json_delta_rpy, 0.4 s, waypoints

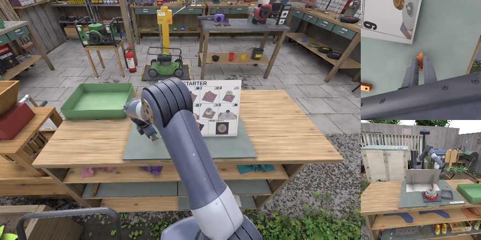R 566 155 53, 6 -26 -96, -95 -32 2, 12. Base. Camera 21 136 690, 70 -15 -70, -22 -98 0

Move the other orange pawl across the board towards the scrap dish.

{"arm": {"position": {"x": 83.8, "y": 25.7, "z": 21.1}, "rotation": {"roll": 3.0, "pitch": -1.5, "yaw": 26.2}, "grip": 0.00}}
